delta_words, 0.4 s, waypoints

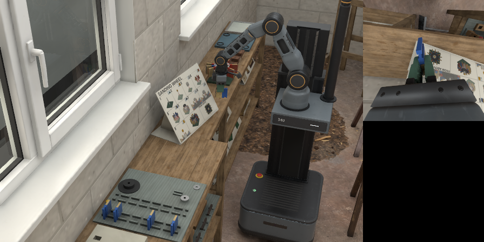R 218 1285 2401, -1 100 0, -1 0 -100, 9. Base. Camera 1437, 0 53 85, 100 0 0

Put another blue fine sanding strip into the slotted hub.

R right 0 tipaway 0 close 9 B450500499
